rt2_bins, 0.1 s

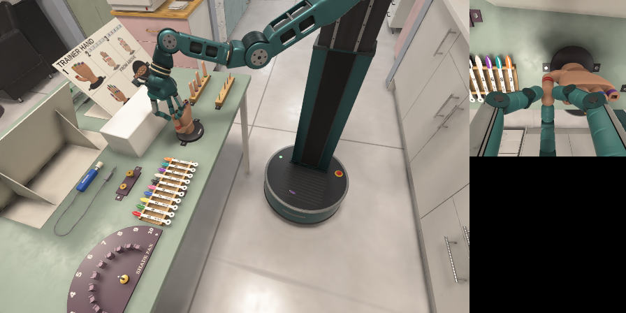R 459 -482 1015, 0 1 -100, -93 38 1, 15, tips 0 -16 152, 13 8 153, -15 8 153. Base. Camera 922 9 1556, -54 -30 -79, -41 91 -7

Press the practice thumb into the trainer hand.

0 128 128 128 128 128 128 214 128 128 128 128 128 128 128 128 128 128 128 128
